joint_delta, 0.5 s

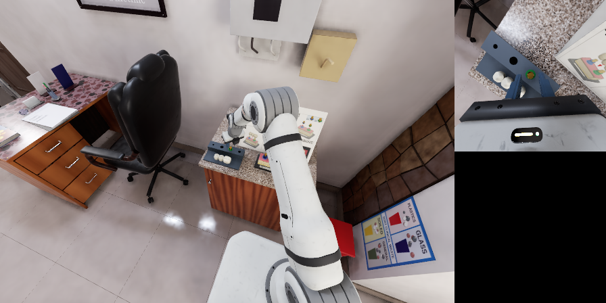R joints -35 54 86 6 26 164, 608 391 92, 19 19 -96, 71 -70 0, 34. Torso joints 548. Base. Camera -5 178 814, 59 23 -77, 36 -93 0

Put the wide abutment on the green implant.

R502528495517476479500 B500500500
